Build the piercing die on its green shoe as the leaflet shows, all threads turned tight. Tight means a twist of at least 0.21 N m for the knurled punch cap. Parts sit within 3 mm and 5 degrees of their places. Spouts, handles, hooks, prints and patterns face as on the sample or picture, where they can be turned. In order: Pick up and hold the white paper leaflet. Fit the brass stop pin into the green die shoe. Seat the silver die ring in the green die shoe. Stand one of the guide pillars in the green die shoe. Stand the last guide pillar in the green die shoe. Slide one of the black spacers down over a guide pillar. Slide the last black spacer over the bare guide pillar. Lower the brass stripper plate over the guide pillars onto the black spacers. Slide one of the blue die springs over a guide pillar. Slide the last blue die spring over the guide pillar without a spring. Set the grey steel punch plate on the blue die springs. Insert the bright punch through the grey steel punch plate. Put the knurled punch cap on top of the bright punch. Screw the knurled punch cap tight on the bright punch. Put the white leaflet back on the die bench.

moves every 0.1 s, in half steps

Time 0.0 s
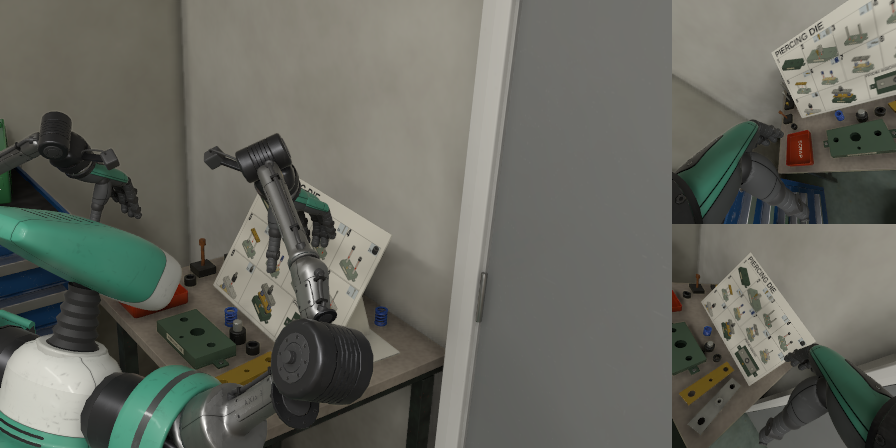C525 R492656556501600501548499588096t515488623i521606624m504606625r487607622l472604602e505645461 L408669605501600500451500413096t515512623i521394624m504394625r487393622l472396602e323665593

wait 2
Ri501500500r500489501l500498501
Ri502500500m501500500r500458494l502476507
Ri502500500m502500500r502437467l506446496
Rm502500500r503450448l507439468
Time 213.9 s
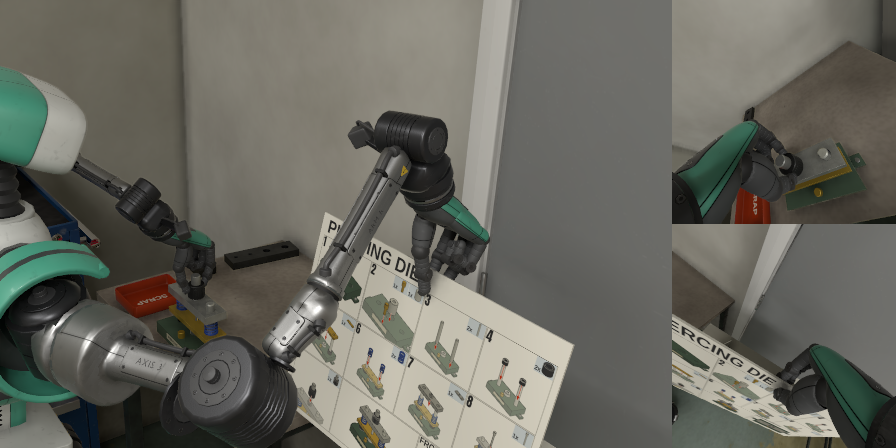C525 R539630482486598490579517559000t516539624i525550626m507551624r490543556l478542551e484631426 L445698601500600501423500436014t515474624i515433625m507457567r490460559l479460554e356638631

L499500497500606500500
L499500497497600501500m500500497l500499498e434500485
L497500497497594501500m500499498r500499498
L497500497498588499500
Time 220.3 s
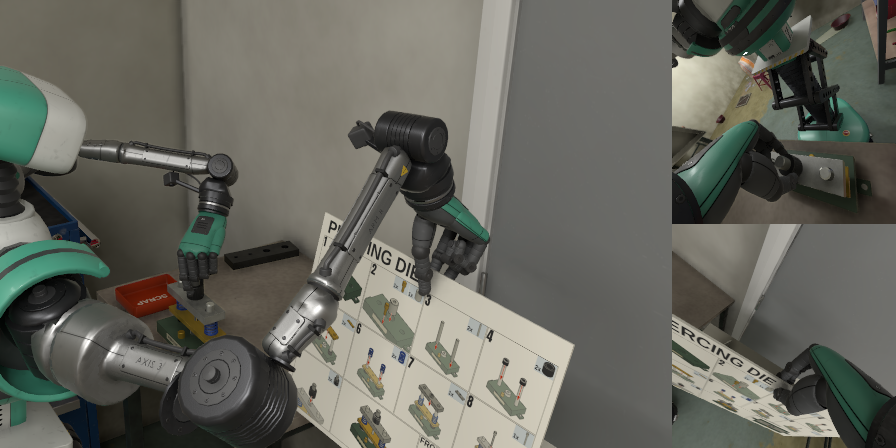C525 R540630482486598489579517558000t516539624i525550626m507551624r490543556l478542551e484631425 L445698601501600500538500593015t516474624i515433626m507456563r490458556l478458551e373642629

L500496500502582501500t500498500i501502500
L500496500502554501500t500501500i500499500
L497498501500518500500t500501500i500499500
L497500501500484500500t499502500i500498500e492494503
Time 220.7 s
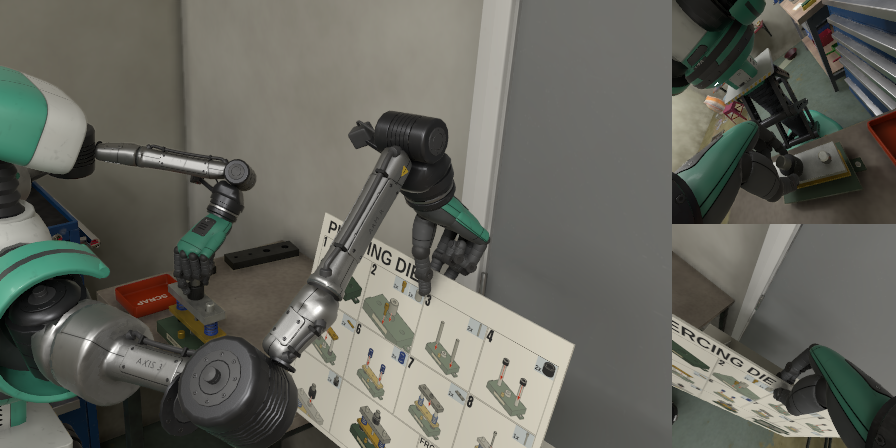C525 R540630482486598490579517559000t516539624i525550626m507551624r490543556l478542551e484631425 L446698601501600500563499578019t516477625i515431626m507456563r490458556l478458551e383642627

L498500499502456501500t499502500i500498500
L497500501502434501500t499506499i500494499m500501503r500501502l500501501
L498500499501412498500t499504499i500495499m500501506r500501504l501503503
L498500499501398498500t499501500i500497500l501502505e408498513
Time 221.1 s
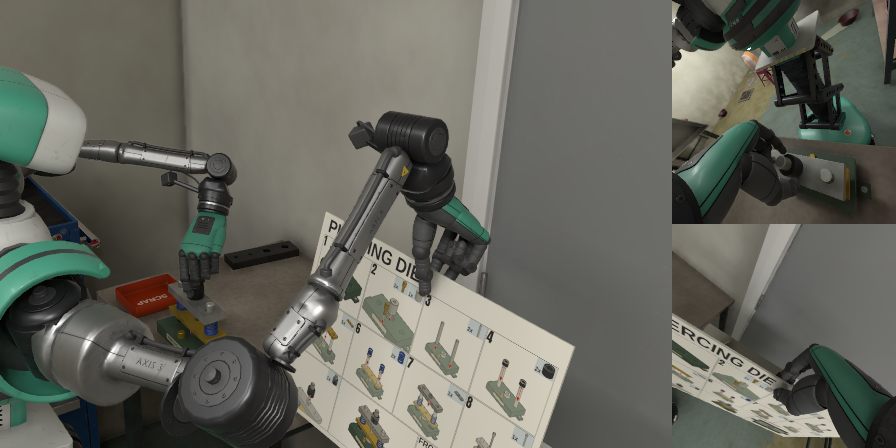C525 R540630482486598490579517559000t516539624i525550626m507551624r490543556l478542551e484631425 L446698601500600502514498599025t515481624i515426625m507457567r490459559l478461553e373642630

L496500498499392497500m499500506r500501506l500501503
L496500498499390497500m499500506l500500502
L498500499501390498500r500501505l500500502
L500500500501394498500r500500502e416490490
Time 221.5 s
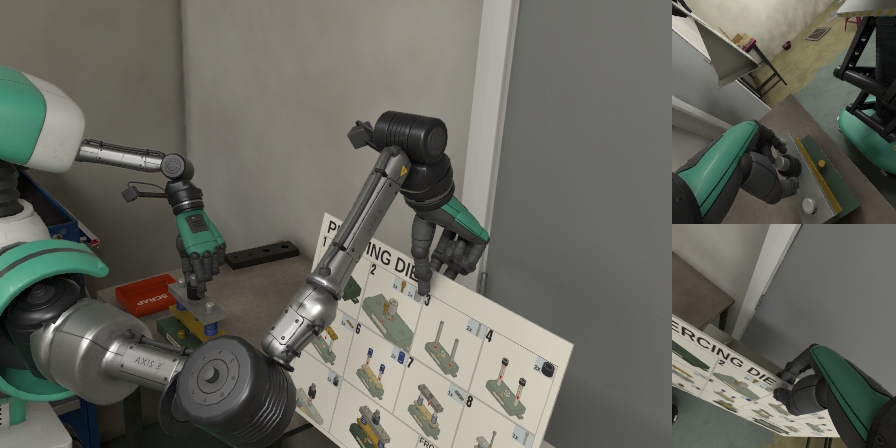C525 R539630482486598490579517558000t516539624i525550626m507551624r490543556l478542551e484631425 L445698601499600502438498579024t515480625i515425626m506457573r490460565l478461557e352642630

L500500500499400497500r500500502l501500502
L498498499499406497500l501500502
L498500499501410498500
L498500499501412498500
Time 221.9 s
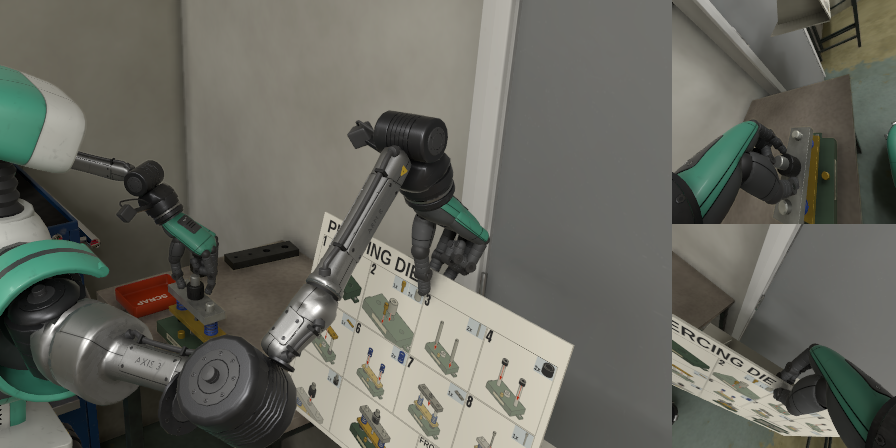C525 R539630482486598490579517558000t516539624i525550626m507551624r490543556l478542551e484631425 L445698601500600501402499522024t515480625i515425626m506457574r490460566l479461559e341640628

L500498500501412498500l500500501
L500498500501408498500
L501498503501404498500
L501498503503398499500
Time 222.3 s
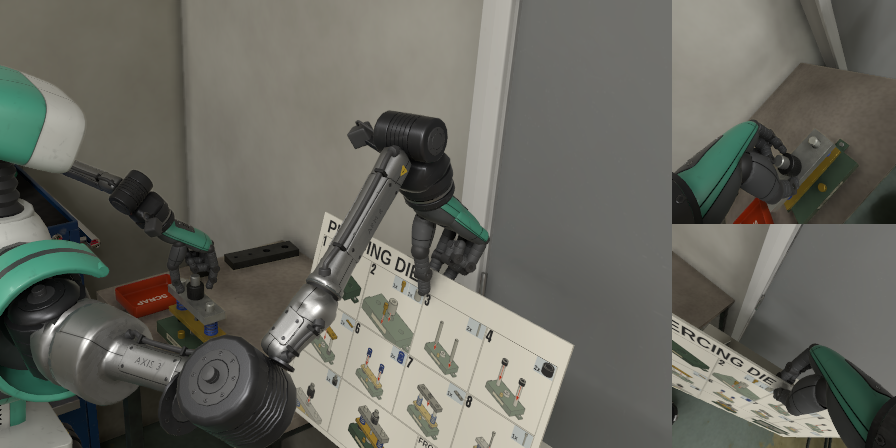C525 R539630482486598490579517558000t516539624i525550626m507551624r490543556l478542551e484631425 L445698601500600500411501455024t515480625i515425626m506457574r490460566l478461559e344641629

L499500502502392501500t500496500i500506500
L499500502500390500500t500495500i500508500e621506505
L499498502502396501500t500495500i500508499
L500498500504414502500t500495500i500508499e597506494
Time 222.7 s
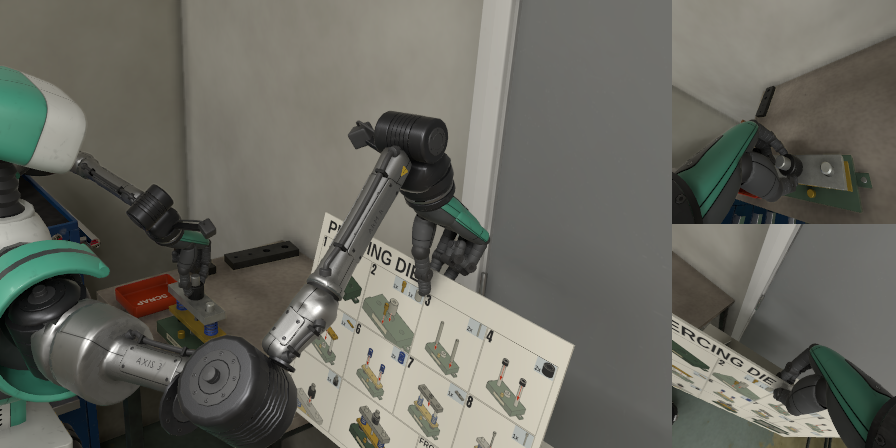C525 R540630482486598489579517558000t516539624i525550626m507551624r490543556l478542551e484631425 L446698601501600500467501406017t514476625i515432626m506457574r490460566l478461560e366642630

L498498499502438501500t501499499i500504499e570496490
L498498499501468503500t502492498i501509498m500500499r500500499l501500499
L498500499501488503500t502486497i502515496m500500497r500500497l501500497
Lt503482496i503518495
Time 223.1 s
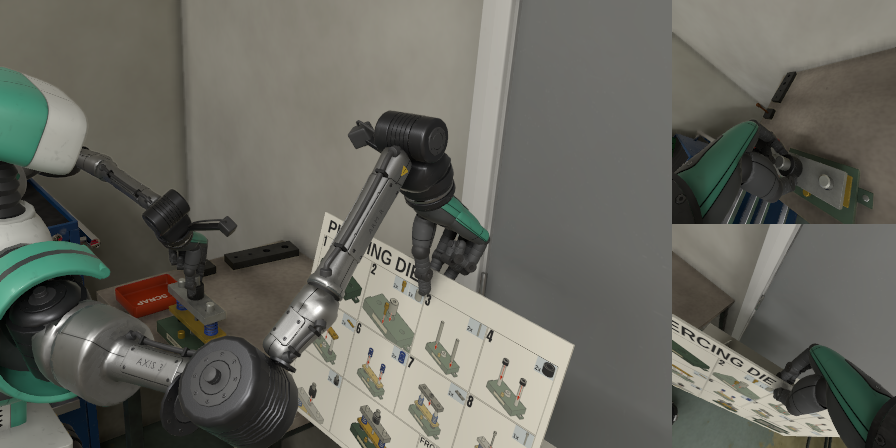C525 R539630482486598490579517559000t516539624i525550626m507551624r490543556l478542551e484632426 L446698601501600501488501401015t514475624i515434626m506457572r490460564l479461558e376642629

Lm500500497r500500497l501500497
L498498499499508502500i503518494m500500497r500500497l501499497
L498498499499530502500t502483495m500500497
L498500499500558500500m500500497r500500497l500500498e444488507
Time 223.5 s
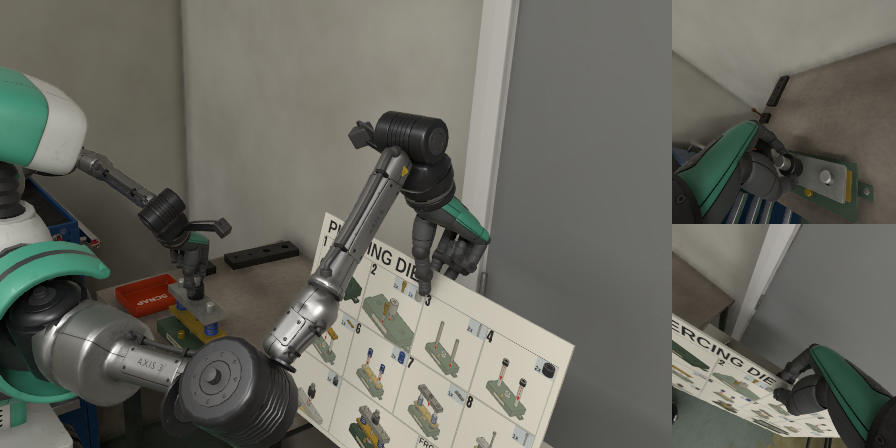C525 R540630482486598490579517559000t516539624i525550626m507551624r490543556l478542551e484631426 L446698601500600501473501404014t515474624i516434625m506457568r490460561l479460554e374642630

L498500499500584500500m500500497r500500497l500500498
L498498499498602499500
L498500499497610501500i502518495m500500497r500499497l500499498
L496500498500610500500
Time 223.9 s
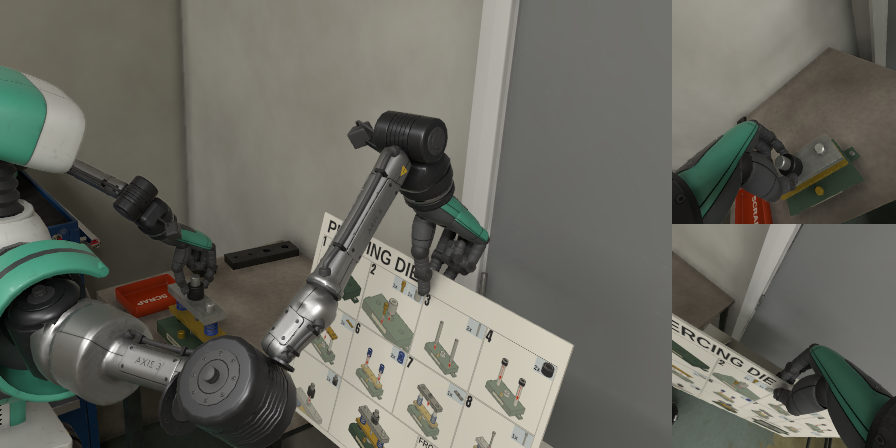C525 R539630482486598490579517558000t516539624i525550626m507551624r490543556l478542551e484631425 L446698601499600501415500448014t515474624i516434626m506457564r490460558l479460552e352641630

L496500498498602499500
L496500498497596501500t501484496m500499499r500499499l500499499e449496487
L498500499497592501500
L498500499497588501500
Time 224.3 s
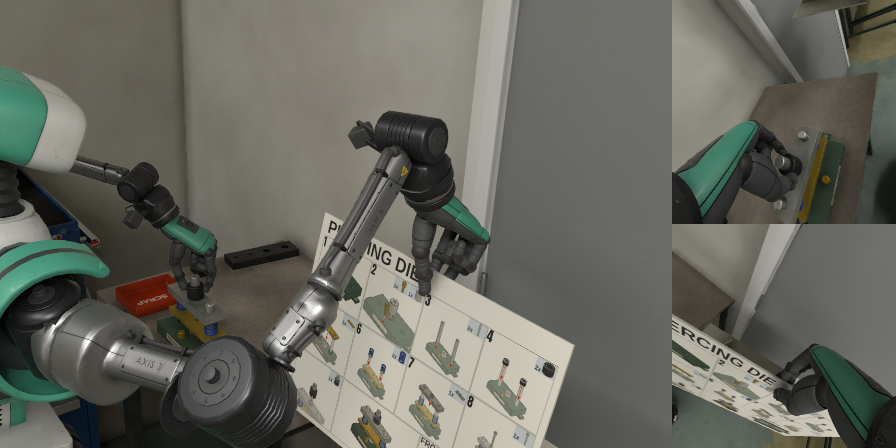C525 R540630482486598490579517558000t516539624i525550626m507551624r490543556l478542551e484631425 L446698601500600502401499516015t515474624i515433626m506456563r490459557l478459551e341640628

L498498499496584498500i503519494m500499499r499498499
L497498497496576498500
L496498498497568501500
L498498499499564502500e540496509
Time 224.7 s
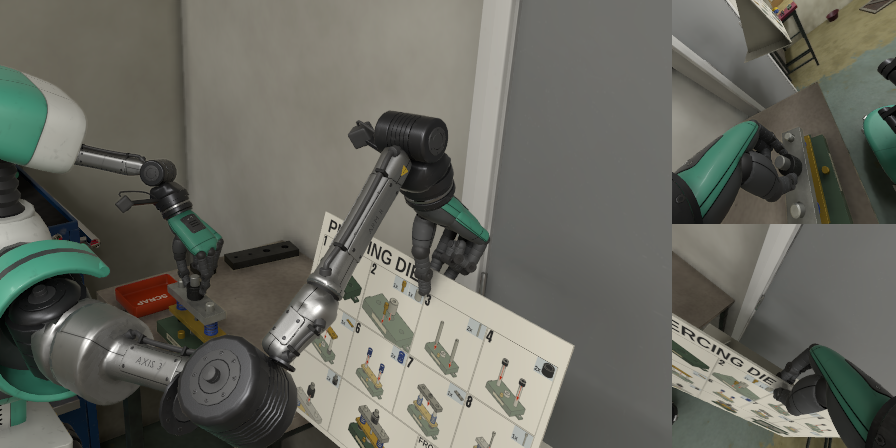C525 R540630482486598489579517558000t516539624i525550626m507551624r490543556l478542551e484631425 L446698601500600501423500564015t515474624i515434626m506455562r490457556l478459551e345641629

L498498499500564500500
L498496499500564500500
L498496499500562500500
L498498499500562500500
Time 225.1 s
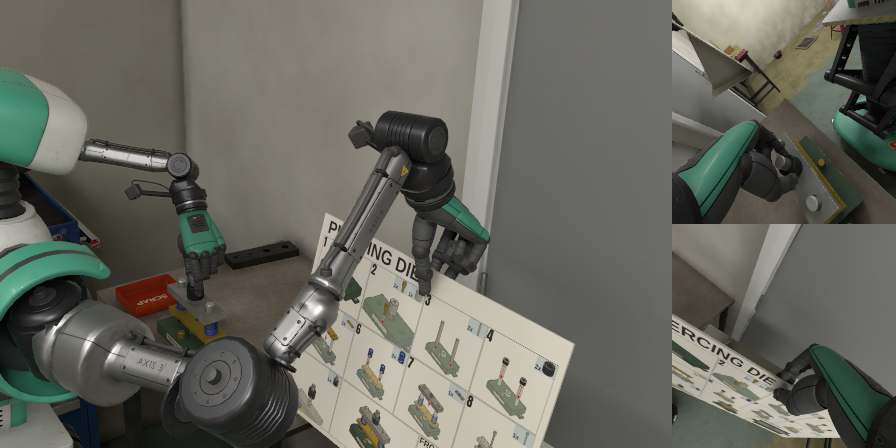C525 R540630482486598490579517558000t516539624i525550626m507551624r490543556l478542551e484632426 L446698601500600501460499592015t515475624i515434626m506455562r490457556l478459551e354641631

L498496499500562500500
L498496499500562500500e555496499
L497496501500562500500
L497496501500562500500
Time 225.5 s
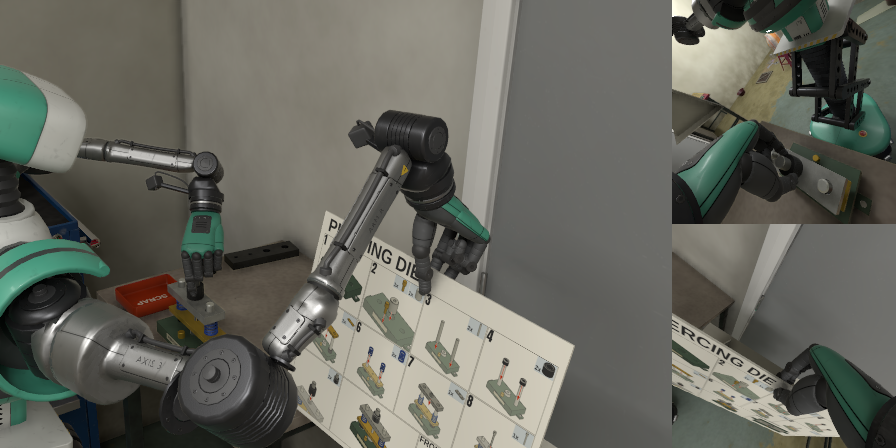C525 R540630482486598490579517558000t516539624i525550626m507551624r490543556l478542551e484631425 L445698601501600501506499600015t516475624i515434626m506455562r490457556l478459551e366642630

L498496499500562500500
L500496500502562501500
L499496502502562501500t500488497i502513497e551492490
L497496501502562501500t499496499i501504499
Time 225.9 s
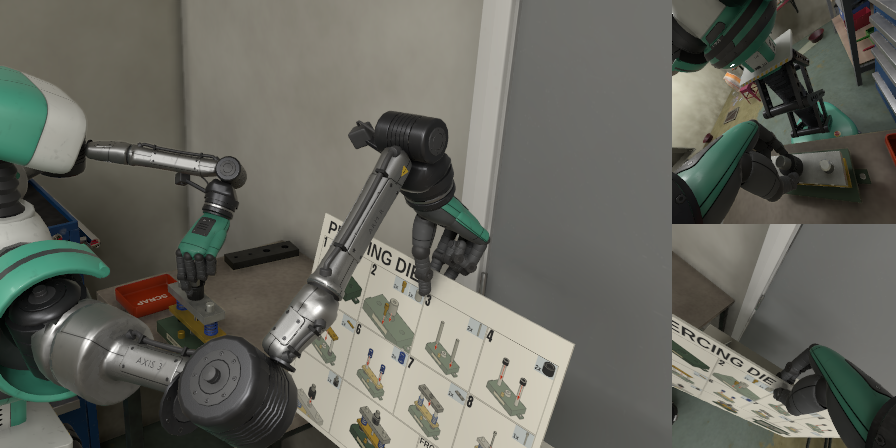C525 R540630482486598489579517558000t516539624i525550626m507551624r490543556l478542551e484631425 L446698601501600501550499587016t518475624i515433626m506455562r490457556l478459551e378642629

L497496501499556502500t498501500i501500500
L497496501499532502500t498502500i501499500
L498500499501482498500t497502500i500499500
Lt498502500i500499500
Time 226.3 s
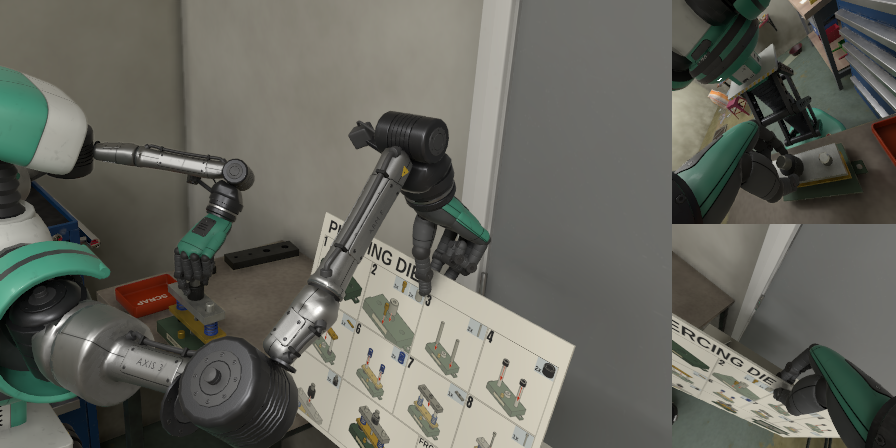C525 R540630482486598490579517559000t516539624i525550626m507551624r490543556l478542551e484631426 L446698601501600501560499580019t517477624i515431626m506455562r490457556l478459551e382642628

Lt499505500i500494499m500501502r500501502l500501501
Lm500501507r500502504l500501503
Lt499502500i500496500m500501509r500501503l501502506
Lt500501500i500498500m500501507r500501506
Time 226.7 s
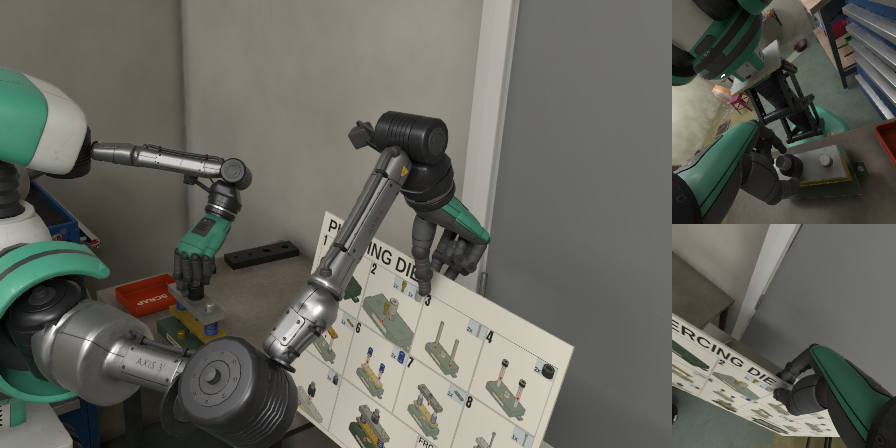C525 R540630482486598490579517558000t516539624i525550626m507551624r490543556l478542551e484631426 L446698601501600501557499582025t515481624i515425625m506456570r490459560l478460555e381642628

L497500501500492500500m500500505l500500502
L497500501500480500500m500500503r500501505l500500502
L498498499500458500500r500500502e465496508
L498498499500438500500m500500501r500500502l501501503
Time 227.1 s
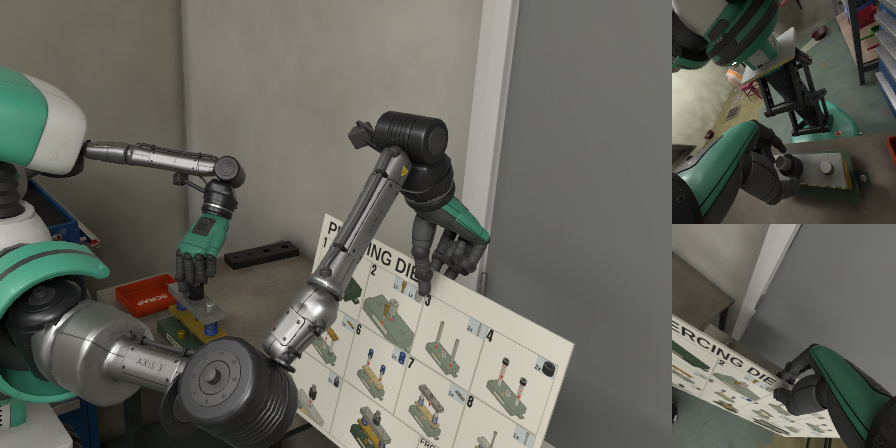C525 R540630482486598490579517558000t516539624i525550626m507551624r490543556l478542551e484631426 L446698601500600501537499593026t516481624i515425625m506457574r490460565l478461558e377642629

L498498499498436499500l501500502
L498498499499446497500
L498500499500468500500
L499500502500486500500
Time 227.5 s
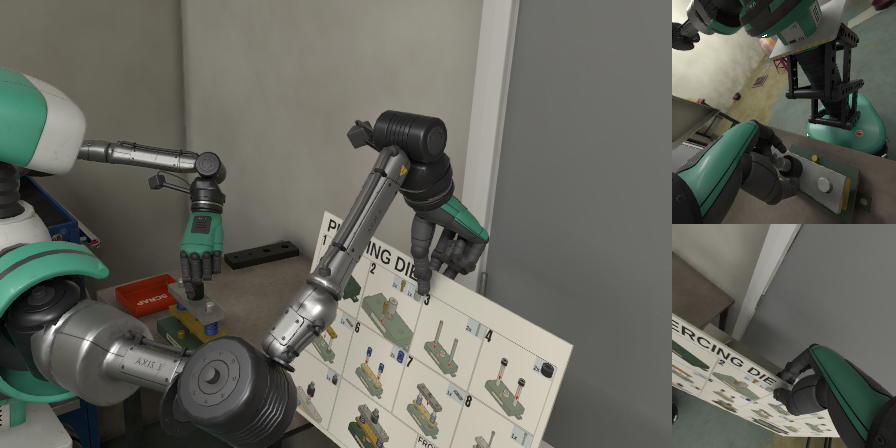C525 R539630482486598490579517558000t516539624i525550626m507551624r490543556l478542551e484632426 L445698601500600501504499600026t516481624i515425625m506457574r490460566l479461559e368643630

hold
hold
hold
L498498499t500499500
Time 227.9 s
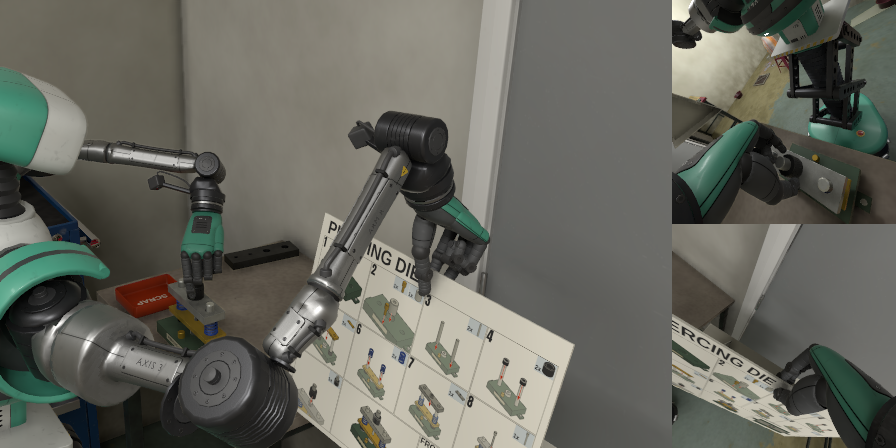C525 R540630482486598490579517558000t516539624i525550626m507551624r490543556l478542551e484632426 L446698601501600501503499600026t516481624i515425625m506457574r490460566l479461559e367643630

L499498502500502500500t500495500i500504500
L503498503500506500500
L503498503500510500500t500495500i500504500
L501500503500510500500t499496500i499504500
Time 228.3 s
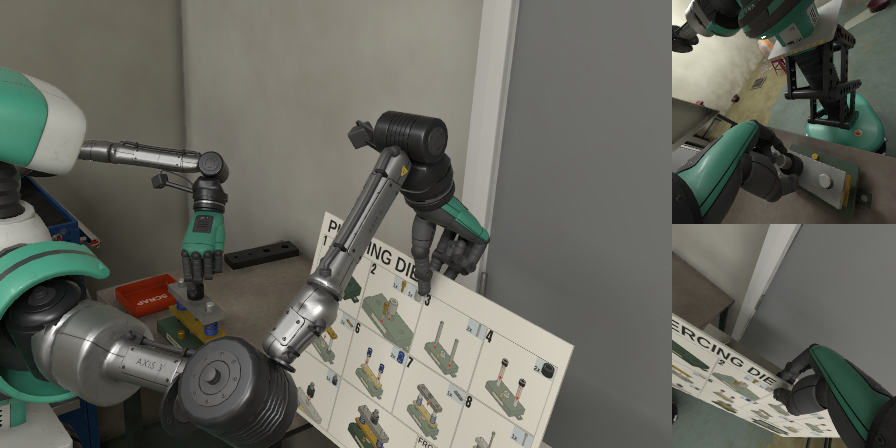C525 R539630482486598490579517558000t516539624i525550626m507551624r490543556l478542551e484632426 L446698601501600501509499600018t516476624i515429625m506457574r490460566l479461559e369643630

L499500502500510500500t499496500i499504500
L497500501500512500500t500496500i500505500e512494499
L498500499500518500500t500499500i501500500
L500502500500524500500t501484495i503518495m500500499r500500499l500500499
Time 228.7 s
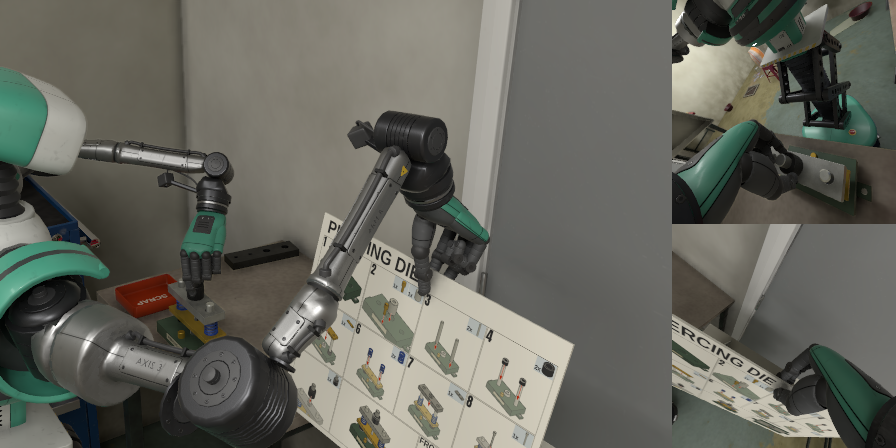C525 R539630482486598490579517558000t516539624i525550626m507551624r490543556l478542551e484631426 L446698601501600501520499598016t516474625i515430626m506457574r490460566l479461559e371642630

L499502502500528500500t503468487i506533487m500500497r500500497l500500497
L497502501500530500500t504459480i507542479
L497502501500530500500m500500497r500500497l501499497
L496500500502530501500i509542479m500500497r500500497l501499498
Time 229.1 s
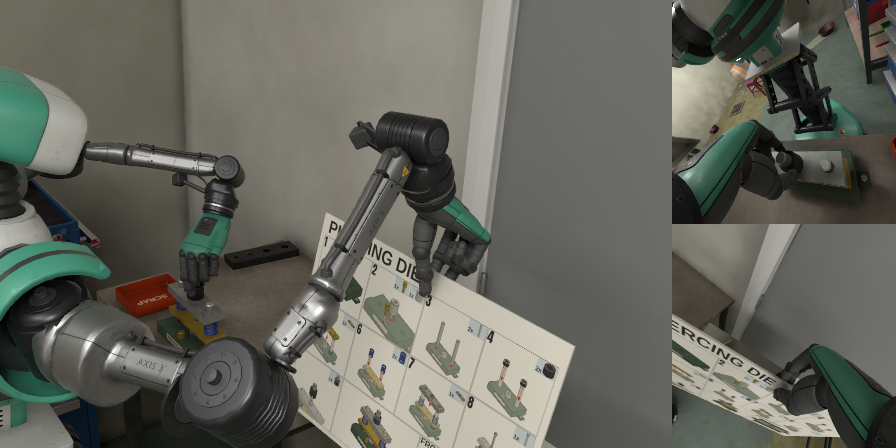C525 R540630482486598490579517558000t516539624i525550626m507551624r490543556l478542551e484632426 L447699601501600500540499592011t518470624i514431625m506457570r490460562l479460556e377643629

L496500500502528501500m500500497l501499498
L495500502500526500500t501462481m500500497r500500497l500500498e522492495
L495500502500520500500
L494500504502514501500t499462481i508543478m500500497r500499497l500500498
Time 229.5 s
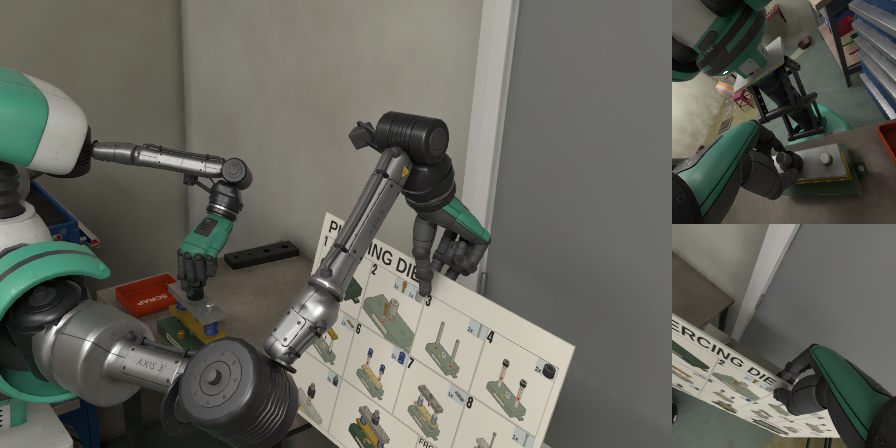C525 R540630481486598490579517558000t516539624i525550626m507551624r490543556l478542551e484631426 L446699601501600501554499584011t519470624i514431625m506457567r490460559l479460554e381642628

L495500502500510500500
L497500503500508500500
L497500503500506500500m500499498r500499498l500499499
L495500502502506501500
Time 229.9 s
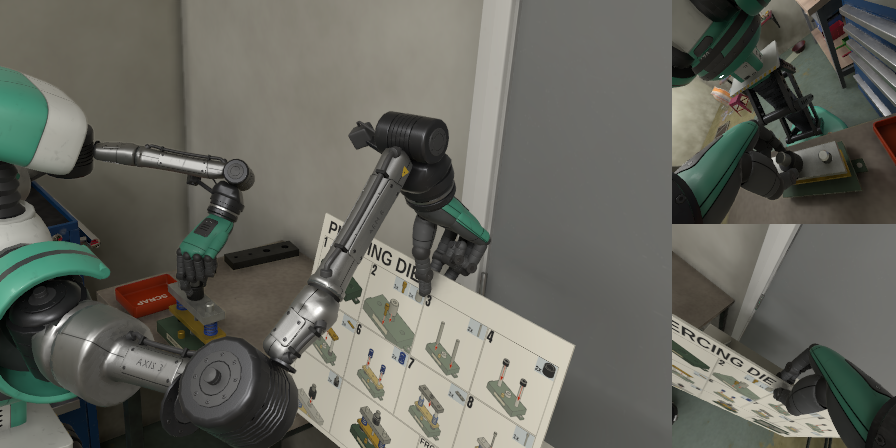C525 R540630482486598490579517559000t516539624i525550626m507551624r490543556l478542551e484631426 L447699601501600500558499581011t519469624i514431625m507456564r490458557l478459552e382642628

L495500502502508501500t498463482r500499499l500499499
L495500502500508500500
L497500503500508500500
L497500503500508500500
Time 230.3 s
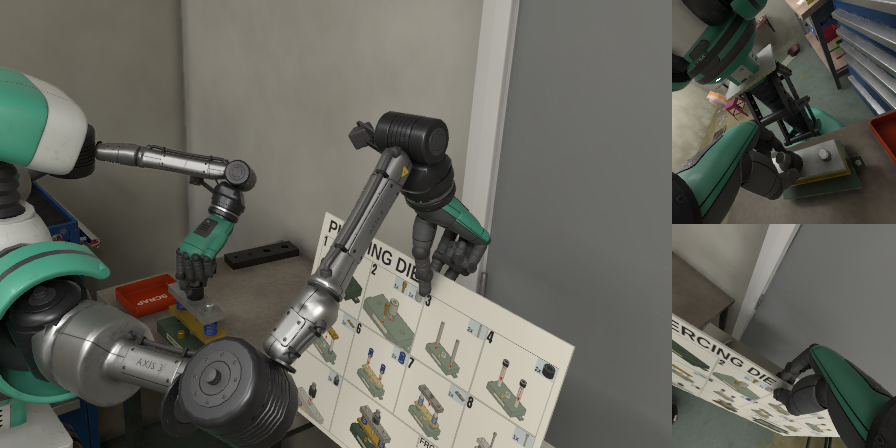C525 R540630482486598490579517558000t516539624i525550626m507551624r490543556l478542551e484631426 L447699601501600501562499578012t519469624i514431625m507456563r490458556l478458551e383642627

L495500502500508500500t497463481m500499499r499499499
L495500502500508500500
L497500503500508500500
L497500503502508501500
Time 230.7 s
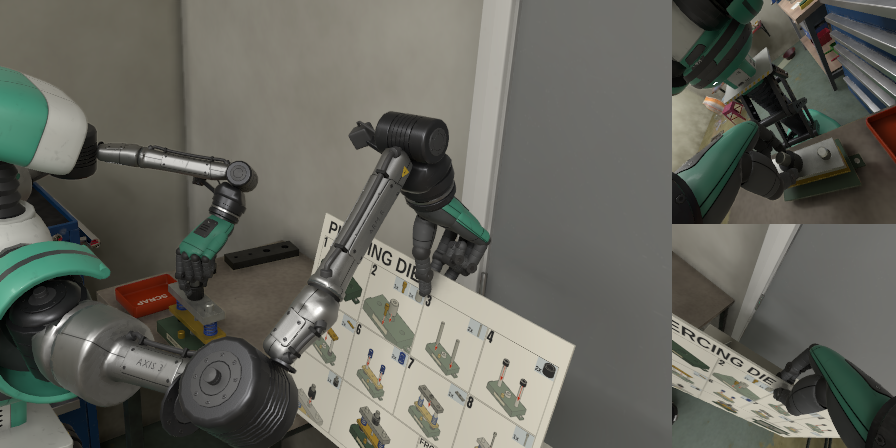C525 R540630482486598490579517558000t516539624i525550626m507551624r490543556l478542551e484631426 L447699601501600501566499575012t519469623i514430625m506455562r489457556l478458551e383642627

L495500502502508501500t496463482i509544477
L497500501498498499500
hold
hold
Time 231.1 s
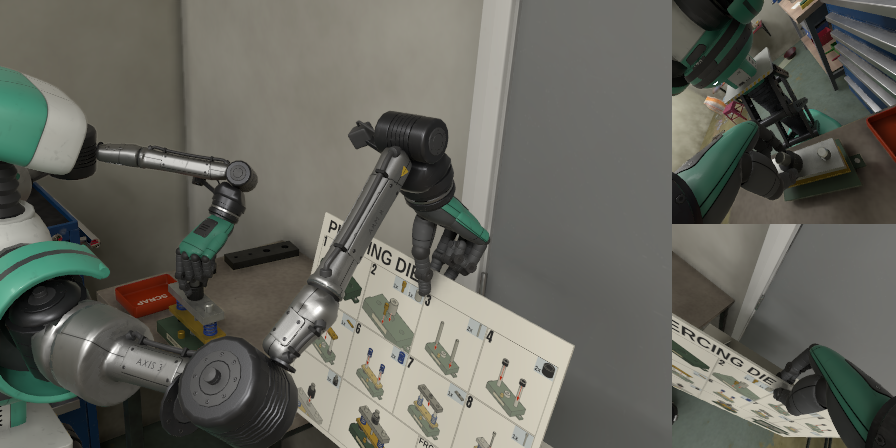C525 R539630482486598490579517559000t516539624i525550626m507551624r490543556l478542551e484631426 L447699601502600500565499576012t519469623i514430625m506455562r489457556l478458551e383642627

hold
Lt495464482i508545477
L497498501t496477491i505529489
L495496502500500500500t499496499i501505499
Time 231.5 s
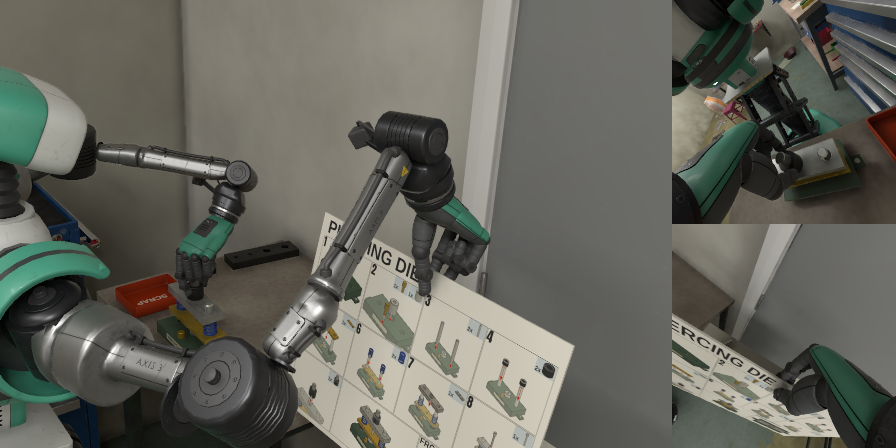C525 R540630482486598490579517559000t516539624i525550626m507551624r490543556l478542551e484631426 L446699601501600500565499576012t519470623i514430625m506455562r489457556l478458551e383642627

L494494504500496500500t500501500i500499500
L494494504500494500500t500501500i500498500
L495494502500494500500t500501500i500499500
L497494501500494500500t500501500i500498500
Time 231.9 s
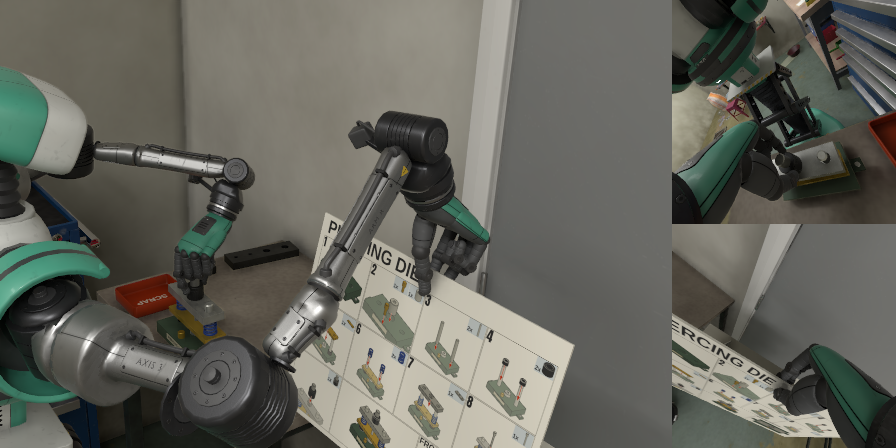C525 R539630482486598490579517558000t516539624i525550626m507551624r490543556l478542551e484631426 L446698602501600500562499579017t518472624i514427625m506455562r489457556l478458551e382642628

Lt499510500i500493500m500501503r500501502l500501502
L500498500500498500500t498511500i501493500m500502507r500501504l501502503
Li501497500m500502507r501503505l501502505
Lt498503500i501501500m500501507r500501506l501501503
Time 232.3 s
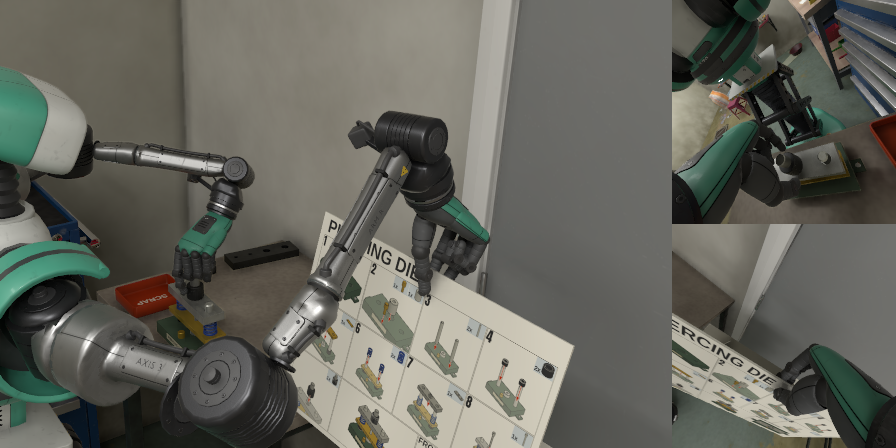C525 R539630482486598490579517559000t516539624i525550626m507551624r490543556l478542551e484631426 L446698602501600500560499580029t517483624i515421625m506457569r490460561l478461555e382642628

Li500503500m500500505r500500504
L497490501r500500504l500500502
L498468499r500500502
L493444501501496498500m500500501r500500502
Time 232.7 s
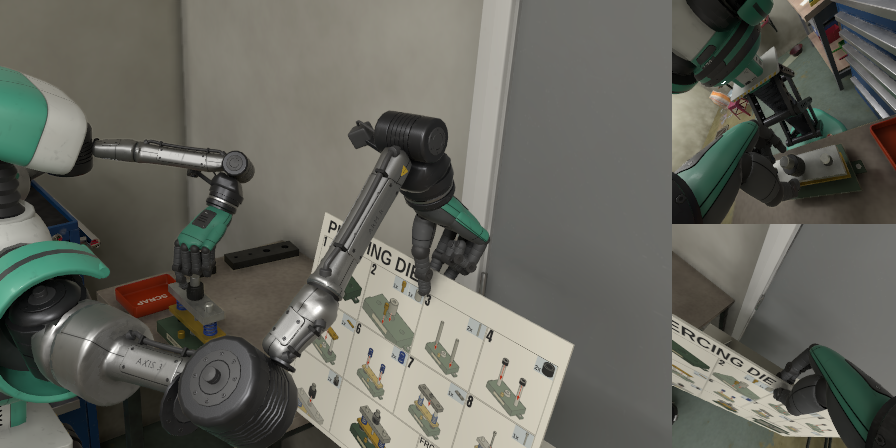C525 R539630482486598490579517558000t516539624i525550626m507551624r490543556l478542551e484631426 L446695602501600500561499580028t516483624i515424625m506457573r490460565l478461557e381641628

L478428505501488498500l500500502e473470507
L461428508500478500500t499505500i500495500
L446450513500470500500t499508500i500492500
L435470517499464502500l501500501
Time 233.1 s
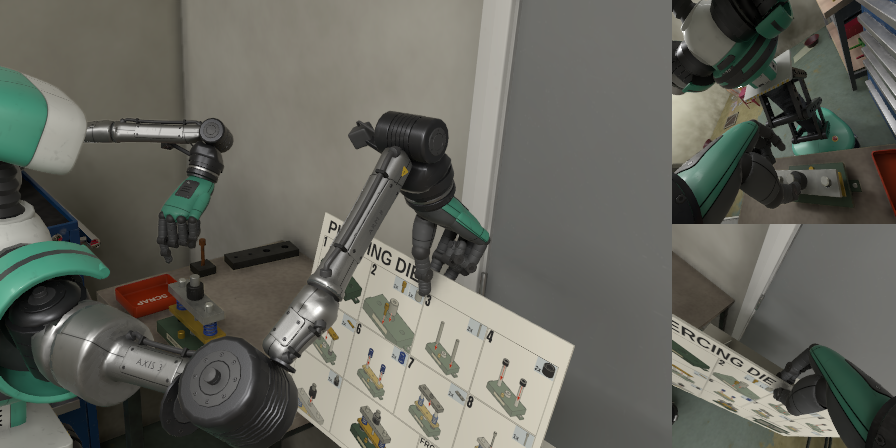C525 R540630482486598490579517559000t516539624i525550626m507551624r490543556l478542551e484631426 L439681603502600501548498588034t515487624i515419625m506457574r490459566l478461559e371636630

L432476519499462502500t500504500
L434476518500462500500
L435476517500462500500
L439478514498464499500
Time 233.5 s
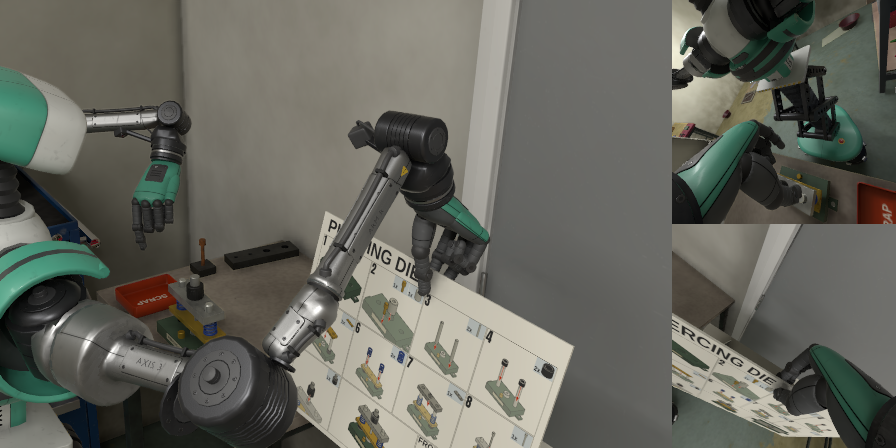C525 R539630482486598490579517558000t516539624i525550626m507551624r490543556l478542551e484631426 L423675608502600501518499598039t515490624i515416625m506457574r490459566l479461560e350637630

L446482513497470501500
L460486510499478502500
L474490508500484500500
L485494504500490500500
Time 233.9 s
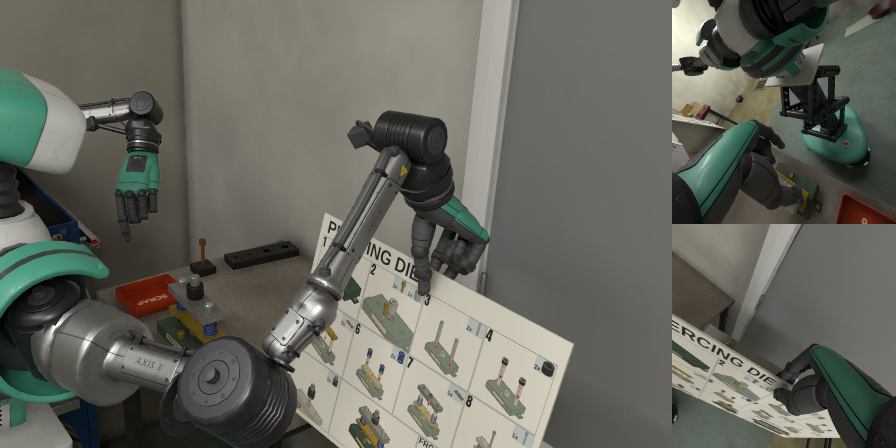C525 R539630482486598490579517558000t516539624i525550626m507551624r490543556l478542551e484631426 L415673610502600501502499600039t515490624i515416625m506457574r490459566l479461560e338638627

hold
L497498501
L497500501
hold
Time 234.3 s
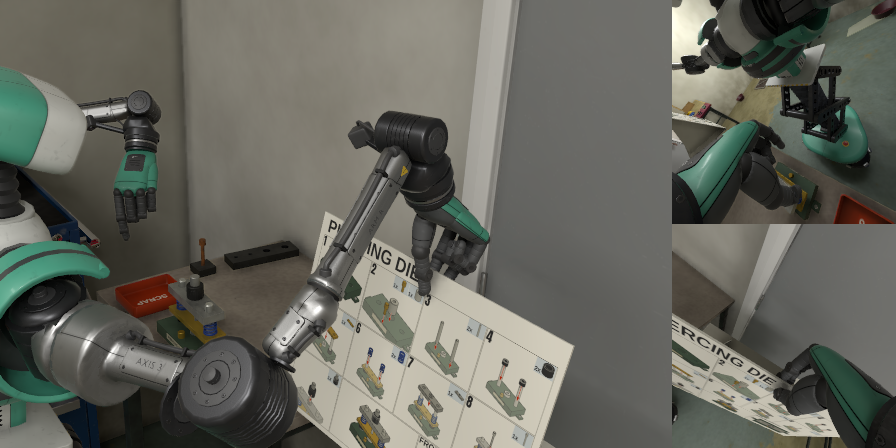C525 R539630482486598490579517558000t516539624i525550626m507551624r490543556l478542551e484631426 L415673610501600501501499600039t515490624i515416625m506457574r490459566l479461560e337638627

L498492499
L498474499
L500464500
L500466500
